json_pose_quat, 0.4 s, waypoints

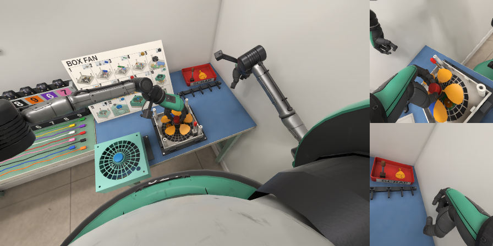R 490 -364 966, 1 0 -100, 81 -59 0, 20, tips 17 22 106, 17 72 108, 6 43 75, -10 40 66, -21 39 60. L 411 -70 898, 1 0 -100, 17 99 0, 23, tips 16 -29 123, 24 -67 125, 7 -68 125, -10 -42 57, -22 -42 51. Base. Head -15 59. Camera 71 -18 1434, 49 -13 -86, -26 -97 0
{"right": {"position": [0.490, -0.364, 0.966], "rotation": [0.000, 0.890, 0.455, 0.005], "gripper": 0.020, "thumb": [0.017, 0.022, 0.106], "index": [0.017, 0.072, 0.108], "middle": [0.006, 0.043, 0.075], "ring": [-0.010, 0.040, 0.066], "little": [-0.021, 0.039, 0.060]}, "left": {"position": [0.411, -0.070, 0.898], "rotation": [0.004, 0.086, 0.996, 0.001], "gripper": 0.023, "thumb": [0.016, -0.029, 0.123], "index": [0.024, -0.067, 0.125], "middle": [0.007, -0.068, 0.125], "ring": [-0.010, -0.042, 0.057], "little": [-0.022, -0.042, 0.051]}, "base": [0.000, 0.000, 0.000], "head": [-0.261, 1.024]}

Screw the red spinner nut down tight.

{"right": {"position": [0.491, -0.364, 0.966], "thumb": [0.016, 0.022, 0.106], "index": [0.016, 0.072, 0.107], "middle": [0.006, 0.043, 0.074], "ring": [-0.010, 0.040, 0.065], "little": [-0.022, 0.039, 0.059]}, "left": {"position": [0.413, -0.071, 0.897], "rotation": [0.003, 0.485, 0.875, -0.002], "gripper": 0.008, "thumb": [0.017, -0.053, 0.115], "index": [0.022, -0.053, 0.121], "middle": [0.006, -0.054, 0.120], "ring": [-0.011, -0.042, 0.056], "little": [-0.021, -0.042, 0.051]}}
